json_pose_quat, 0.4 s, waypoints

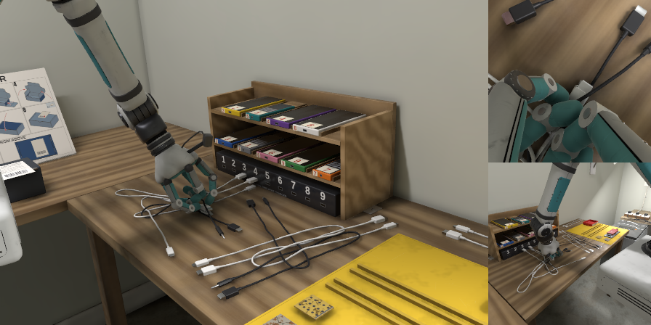R 535 110 14, 33 -40 -86, -92 5 -38, 14, tips 0 -15 139, -21 7 91, 9 13 131, 14 1 116, 11 -10 116. Base. Camera 159 -779 459, 45 82 -34, 86 -50 -7
{"arm": {"position": [0.535, 0.110, 0.014], "rotation": [0.008, 0.637, -0.723, 0.269], "gripper": 0.014, "thumb": [0.000, -0.015, 0.139], "index": [-0.021, 0.007, 0.091], "middle": [0.009, 0.013, 0.131], "ring": [0.014, 0.001, 0.116], "little": [0.011, -0.010, 0.116]}, "base": [0.000, 0.000, 0.000]}

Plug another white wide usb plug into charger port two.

{"arm": {"position": [0.534, 0.109, 0.007], "rotation": [0.008, 0.635, -0.724, 0.271], "gripper": 0.000, "thumb": [0.000, -0.014, 0.138], "index": [-0.021, 0.006, 0.094], "middle": [0.005, 0.009, 0.126], "ring": [0.013, -0.004, 0.111], "little": [0.013, -0.005, 0.111]}}
